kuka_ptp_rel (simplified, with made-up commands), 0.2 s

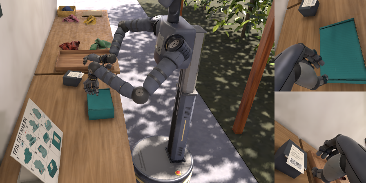R joints 68 50 -109 108 -8 -90 106, 571 -320 170, 44 -43 -79, 77 -27 57, 30, tips 15 24 124, 21 69 125, 4 70 125, -12 70 121, -27 72 109. L joints 49 28 -50 90 65 -82 -17, 530 92 181, -17 15 -98, -43 88 20, 24, tips 15 -27 125, 21 -66 126, 4 -66 125, -13 -67 121, -27 -69 109. Torso joints 809. Base. Camera 563 1479 1062, -18 -83 -53, -98 18 5

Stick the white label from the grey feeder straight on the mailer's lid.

R: PTP_REL {A1 -0.66, A2 -0.52, A3 -0.15, A4 -0.90, A5 -1.21, A6 -0.47, A7 0.83}
R: GRIP(29.4)
R: SET_thumb({thumb_x -0.1, thumb_y 1.7, thumb_z 0.0})
R: SET_ring({ring_x 0.0, ring_y -0.9, ring_z -0.1})
L: GRIP(23.1)
